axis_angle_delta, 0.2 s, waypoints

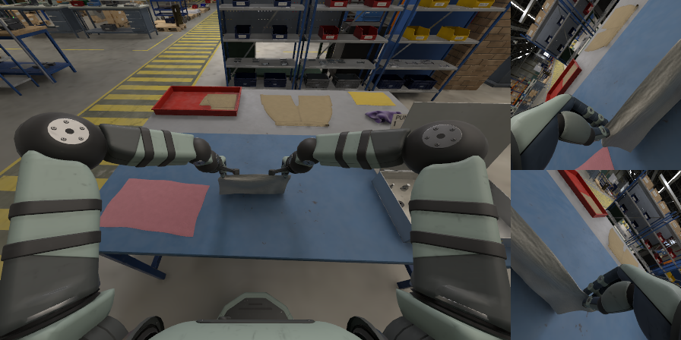R 581 -122 147, 0 0 -100, 100 0 0, 0, tips 12 30 106, 21 41 105, 4 42 107, -8 36 47. L 582 133 148, 0 0 -100, -100 -1 0, 0, tips 13 -30 105, 20 -41 105, 6 -41 106, -8 -36 46. Base. Head 0 49. Camera 134 0 684, 66 0 -75, 0 -100 0

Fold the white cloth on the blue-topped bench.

right position: -3.0 0.0 -2.1; thumb: 0.2 1.8 -0.6; index: -0.3 -0.8 -0.3; middle: 0.0 -0.9 -0.5; ring: 0.0 0.0 0.0
left position: -3.0 0.0 -2.1; thumb: 0.1 -1.6 -0.6; index: -0.2 0.6 -0.3; middle: -0.1 0.8 -0.4; ring: -0.1 0.0 0.0
